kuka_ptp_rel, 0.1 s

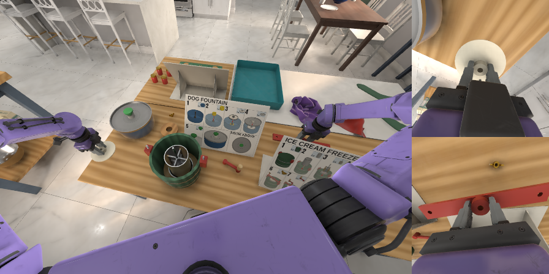R joints 158 58 -36 93 127 44 -8, 338 -618 114, 1 0 -100, -50 -86 -1, 40. L joints 119 29 8 77 -17 -52 -83, 564 397 125, 1 0 -100, -99 13 -1, 31. Torso joints 816. Base. Head -16 58. Camera 117 -19 738, 52 -15 -84, -28 -96 0

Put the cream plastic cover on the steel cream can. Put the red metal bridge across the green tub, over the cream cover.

R: PTP_REL {A1 1.31, A2 -2.92, A3 -1.17, A4 0.11, A5 2.86, A6 2.08, A7 -2.91}
R: GRIP(29.7)
L: PTP_REL {A1 3.54, A2 -1.04, A3 -0.33, A4 2.72, A5 0.54, A6 -1.16, A7 1.90}
L: GRIP(21.2)
